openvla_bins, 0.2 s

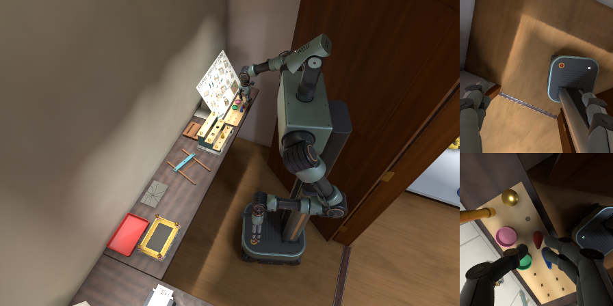R 95 -357 2035, -1 58 81, 68 60 -43, 23, tips 0 -20 145, 12 19 147, -12 19 147. L 130 373 1509, -2 66 75, 4 -75 66, 126, tips 0 75 145, 12 -74 147, -12 -74 147. Base. Camera 1513, 1 -59 -81

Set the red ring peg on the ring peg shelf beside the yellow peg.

128 137 141 128 128 128 46 128 128 128 128 128 128 128 128 128 128 128 128 128 128 128 255 128 128 128 128 128 128 128 128 128 128 128 128
